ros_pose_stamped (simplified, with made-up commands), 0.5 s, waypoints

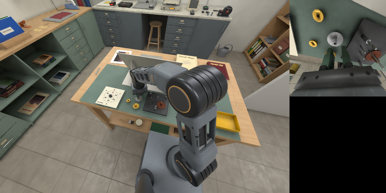R 373 313 86, 0 0 -100, 47 -88 0, 23. Camera 10 185 630, 55 14 -83, 25 -97 0
pose: {position: {x: 0.3733, y: 0.3134, z: 0.0856}, orientation: {x: 0.970, y: 0.245, z: 0.001, w: 0.002}}
gripper: {position: 0.0234}

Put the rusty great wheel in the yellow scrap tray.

pose: {position: {x: 0.3449, y: 0.2122, z: 0.1324}, orientation: {x: 0.970, y: 0.245, z: 0.000, w: 0.003}}
